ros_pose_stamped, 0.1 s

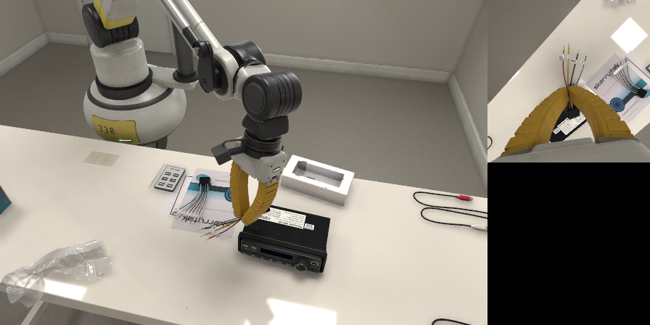R 509 498 129, 19 -12 -97, -57 -82 -1, 0. Camera 953 597 694, -72 -17 -68, -22 98 0
pose: {position: {x: 0.5085, y: 0.4975, z: 0.1289}, orientation: {x: 0.947, y: -0.299, z: 0.108, w: 0.031}}
gripper: {position: 0.0004}

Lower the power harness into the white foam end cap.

pose: {position: {x: 0.4748, y: 0.5196, z: 0.1289}, orientation: {x: 0.978, y: -0.151, z: 0.145, w: 0.019}}
gripper: {position: 0.0000}
